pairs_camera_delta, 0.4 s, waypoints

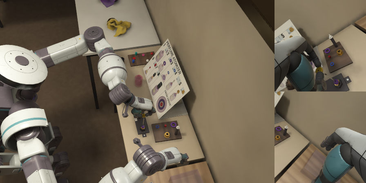R 129 320 1146, -3 59 81, 91 -31 26, 119, tips 21 -14 152, 30 130 154, 6 130 155. L 37 134 1451, 1 57 82, -97 21 -13, 5, tips 24 -39 133, 27 -74 136, 9 -55 81. Camera 1409, 3 -59 -81

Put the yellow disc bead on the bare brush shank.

R: position x=+0 y=+0 z=+0 thumb thumb_x=+0 thumb_y=+0 thumb_z=+0 | L: position x=+0 y=+16 z=+16 rotation rx=-0.4 ry=+1.1 rz=-0.8 grip=-5 thumb thumb_x=+1 thumb_y=-4 thumb_z=-1 index index_x=+1 index_y=+3 index_z=-1 middle middle_x=+0 middle_y=+0 middle_z=+0
